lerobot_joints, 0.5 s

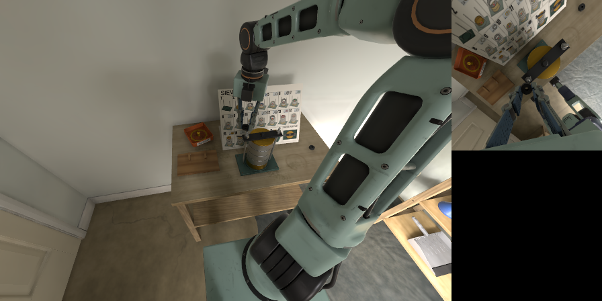R joints 60 24 68 106 -24 67 -135, 459 -36 271, 0 0 -100, -48 -88 0, 25. Torso joints 340. Base. Head -10 50. Camera -5 121 692, 63 -11 -77, -17 -98 0
{"j1.pos": 60.1, "j2.pos": 23.6, "j3.pos": 68.5, "j4.pos": 106.1, "j5.pos": -23.7, "j6.pos": 66.7, "j7.pos": -135.0, "grip.pos": 18, "t1.pos": 340.1, "forward.pos": 0.0, "left.pos": 0.0, "turn_left.pos": 0.0, "pan.pos": -10.0, "tilt.pos": 50.0}

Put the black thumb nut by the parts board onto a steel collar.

{"j1.pos": 60.4, "j2.pos": 27.9, "j3.pos": 69.1, "j4.pos": 107.3, "j5.pos": -28.9, "j6.pos": 65.2, "j7.pos": -146.8, "grip.pos": 12, "t1.pos": 340.0, "forward.pos": -0.1, "left.pos": 0.0, "turn_left.pos": 0.0, "pan.pos": -10.0, "tilt.pos": 50.0}
